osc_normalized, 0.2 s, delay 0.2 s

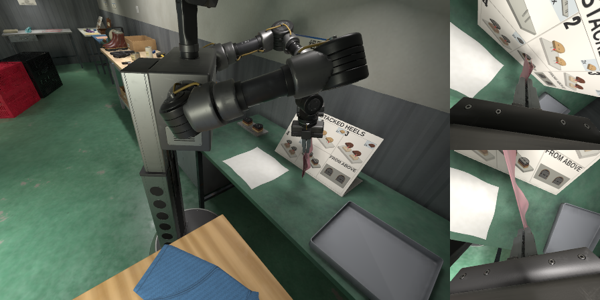R 516 -73 235, 20 -1 -98, 91 -37 19, 2. L 583 93 235, 20 -8 -98, 91 -36 22, 2. Base. Camera 185 -768 723, 0 81 -59, 100 2 3

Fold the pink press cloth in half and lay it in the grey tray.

[0.000, 0.003, -0.001, 0.000, 0.000, 0.000, 0.92, 0.002, 0.003, -0.001, 0.000, 0.000, 0.000, 0.91, -0.007, 0.000, -0.071]
